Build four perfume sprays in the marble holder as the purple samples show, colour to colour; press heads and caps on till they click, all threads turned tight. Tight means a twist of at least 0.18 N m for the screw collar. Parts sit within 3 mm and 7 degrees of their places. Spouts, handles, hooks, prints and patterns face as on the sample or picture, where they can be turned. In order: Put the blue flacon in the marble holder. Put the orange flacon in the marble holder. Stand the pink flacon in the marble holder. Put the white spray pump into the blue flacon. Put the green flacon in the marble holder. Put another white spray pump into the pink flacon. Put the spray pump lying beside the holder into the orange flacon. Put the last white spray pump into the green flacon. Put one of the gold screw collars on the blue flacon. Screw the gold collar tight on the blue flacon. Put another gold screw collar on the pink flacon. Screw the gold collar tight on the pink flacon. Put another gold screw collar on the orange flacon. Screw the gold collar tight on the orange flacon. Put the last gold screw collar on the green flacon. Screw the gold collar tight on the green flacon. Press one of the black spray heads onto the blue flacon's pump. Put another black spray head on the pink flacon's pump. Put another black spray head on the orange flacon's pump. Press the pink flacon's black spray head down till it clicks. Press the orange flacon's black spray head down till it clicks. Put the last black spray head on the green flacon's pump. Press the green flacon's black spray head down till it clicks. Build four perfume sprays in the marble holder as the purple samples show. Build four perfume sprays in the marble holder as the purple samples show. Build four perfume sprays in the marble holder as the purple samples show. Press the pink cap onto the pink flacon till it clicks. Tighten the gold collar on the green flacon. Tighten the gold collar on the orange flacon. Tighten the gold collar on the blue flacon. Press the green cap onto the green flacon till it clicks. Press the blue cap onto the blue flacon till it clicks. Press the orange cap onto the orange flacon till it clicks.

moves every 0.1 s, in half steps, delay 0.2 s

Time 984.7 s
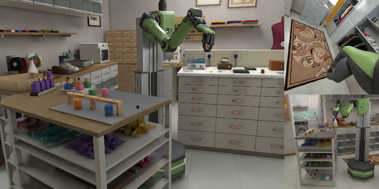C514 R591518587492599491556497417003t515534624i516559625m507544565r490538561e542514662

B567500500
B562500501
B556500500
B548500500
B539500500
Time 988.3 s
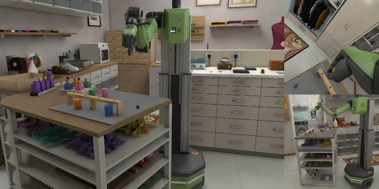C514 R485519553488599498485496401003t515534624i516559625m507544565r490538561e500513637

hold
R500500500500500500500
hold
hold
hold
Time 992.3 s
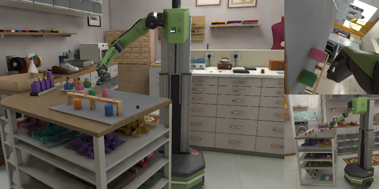C514 R433571624462526411591495460003t515534624i516559625m507544565r490538561e450518731

R525532566508488499500
R520528555507492497500
R517526546506496499500
R512520535504498501500
R509516526504498501500
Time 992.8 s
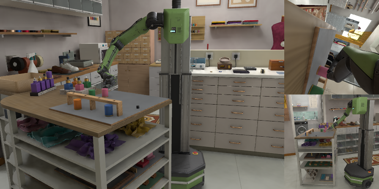C514 R439580641474532409596497471003t515534624i516559625m507544565r490538561e449514738

R506508516
hold
hold
hold
R500502500501502498500
R500506500500504497500
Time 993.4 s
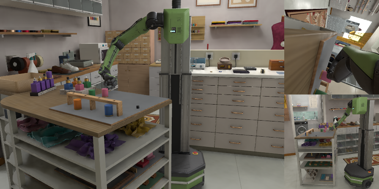C514 R441583645475534409596498473003t515534624i516559625m507544565r490538561e450513741

R503508500498506499500
R503510500500506500500
R501508498502506501500
R501508498500504503500
R503508500500504503500
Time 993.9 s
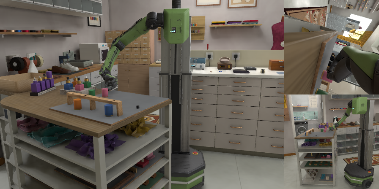C514 R441585645472534410595497469003t515534624i516559625m507544565r490538561e451515741

R502510501500506503500
R500510500
R500510500502504501500
R503510500502504501500
R503508500502506501500
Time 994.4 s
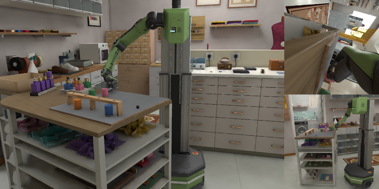C514 R441587645468534412594499465003t515534624i516559625m507544565r490538561e453517742

R503508500
hold
R500502500
hold
hold
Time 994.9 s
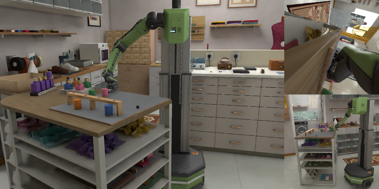C514 R441589645465535413593500462003t514534624i516559625m507544565r490538561e455519742

Rt501507498i501494498r500499501
Rt500499500i500499500r500500499
Rt500498500i500501500r500501500
Rt501497500i500502500r500501500
Rt501497500i500504500
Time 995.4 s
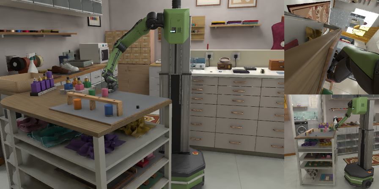C514 R441589645465535413593500463004t513534624i516560625m507544565r490538562e454519742

Rt501493500i500507500m500500502r500500501
Ri499505500m500498504r500501503
Rm500498504r500501503
Rm500498504r500501503
Rm500500502
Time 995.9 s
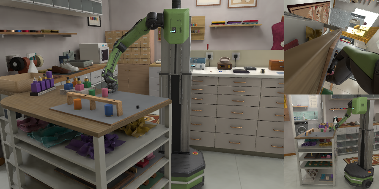C514 R441589645465535413593500462014t514527625i515567626m507543567r490539563e454519742

Rm500500502
Rm500501502
hold
Rm499501502
hold
R500492500499496502500
R499478502499490502500m500501501
R497464500500482500500
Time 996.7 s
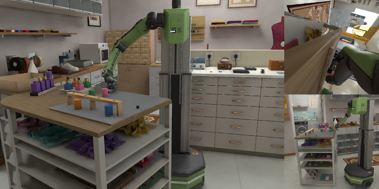C514 R441589645465535413593500463015t514525624i515568626m506543573r490540566e454519742

R497452500500476497500
R496450499498472496500
R494454501496474495500
R497466500496482495500
R502482501
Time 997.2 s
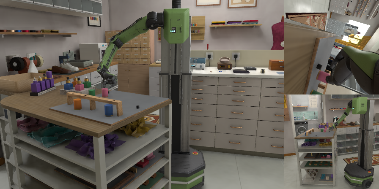C514 R441579645482534408598498480016t514525624i515568626m506543574r490540566e448510739

R502494501
hold
hold
Ri500502500m500500501
Rt500492502i501511502m499501512
Rt500478502i503523502m499510532
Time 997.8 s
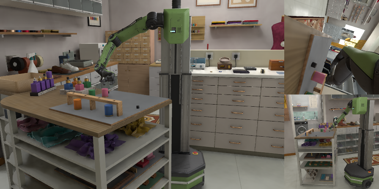C514 R441576645488533406599496486016t514525624i515568626m506543574r490540566e445507737

Rt501469499i506530499m499538546
Rt501472497i505524497m501559536
Ri505514497m501546516
Rm501527501
hold
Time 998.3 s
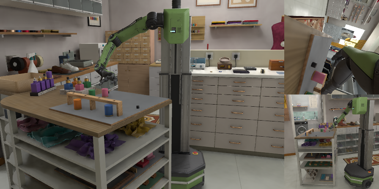C514 R441576645488533406599496486090t515492624i521603625m506591626r490540566e445507737

hold
Rm500501500
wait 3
R499498484502506497500t500514502i500489501m500491500
R497498466507514493500t500518502i500485501m500488500
R495496448512522489500t500515501i501487500m500488500
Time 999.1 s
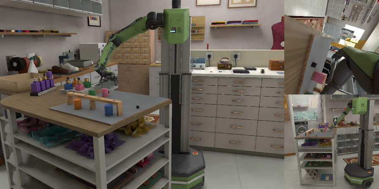C514 R441576645488533406599496486096t515488623i523605624m506606625r490540566e445507737

R494494439515528486500t500511500i501489500m500488500
R492492438514530483500t500512500i500488500m500488500
R491490443514532483500t500514500i500488500m500488500
R489490449513534482500t500512500i500488500m500488500
R489488453513534482500t500509500i500489500m500488500
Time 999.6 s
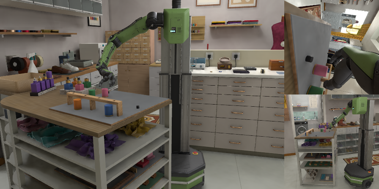C514 R438575632473545415593487464056t515513625i524582625m506585625r490540566e445509735

R491490460511534481500t500502500i500495500m500489500
R491492464511532481500t500503500i500496500m500495500
R490492469509534480500t500501500m500500499
R489492473508534479500t500507498i500495499m500498499r500501499
R492492477507532480500t500502499i500499500m500498500r500501500
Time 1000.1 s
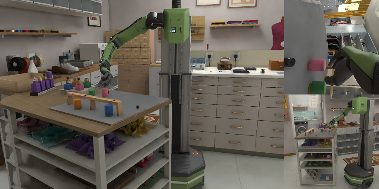C514 R435573622459559431575479437032t515523625i524569625m506570625r490540566e446511731

R493492483507532480500t500506499i499498500m500496500r500500499
R493492485505534479500t500499500i500501500m500501500r500500501
R492492487505534479500t500498501i500501500m500501500
R492492490504534481500
R495492494502534480500
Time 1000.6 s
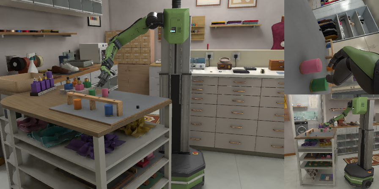C514 R432571618453571448548471417025t515528624i523567625m506568625r490540565e446513729

R495494497502534480500
R497494498502534480500
R497494500501534481500
R498494503499534480500
R497492505499534480500
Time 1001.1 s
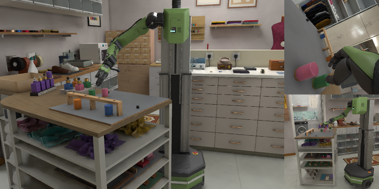C514 R431570617453581464515467407028t515525624i524568625m506569625r490540566e448516728

R497494508499536480500
R499494509498536482500
R500496510497532483500
R501496506498520489500
R500498503
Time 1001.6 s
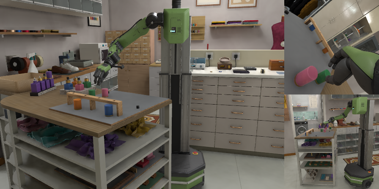C514 R431569620459588477480467408028t515525625i524568625m506569625r490540566e449519726

R500500500500502500500
R500500500
hold
R502498501500502500500
R501498506499514494500
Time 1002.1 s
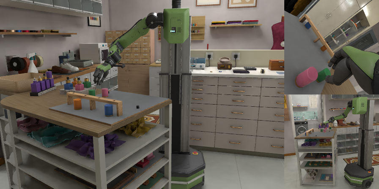C514 R431569620461589479473467410028t515525625i524568625m506569625r490540566e450520725

R502496511498526486500
R503494517497534483500
R503494519497536483500
R503496519496538485500
R505496521496538485500
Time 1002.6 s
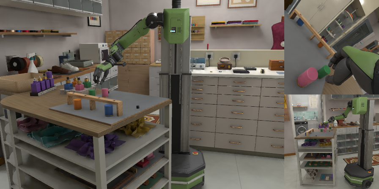C514 R431568623465592484454469417028t515525625i524568625m506569625r490540566e450521725

R507496522496538485500
R507496525495536487500
R509496526495536487500
R509496528495538487500
R509496528496538488500
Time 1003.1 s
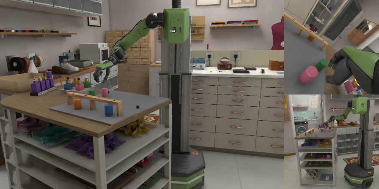C514 R433567629474596490426474438028t515525625i524568625m506569625r490540566e452524723

R511494530495538489500
R513496531495538489500
R514496532495538489500
R513498534497538491500
R513500534497538491500
